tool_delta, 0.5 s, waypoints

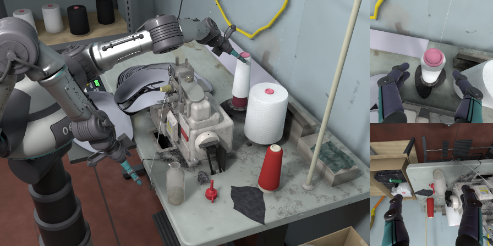R -124 681 700, 41 89 18, -41 0 91, 83, tips 0 -50 96, 8 49 97, -8 49 97. L 173 643 1189, 64 68 36, 49 1 -87, 64, tips 0 38 96, 8 -37 97, -8 -37 97. Camera 883, 0 61 79, 100 0 0

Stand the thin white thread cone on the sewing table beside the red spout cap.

R500500500 L499500540500500500492t500497500i500505500m500505500
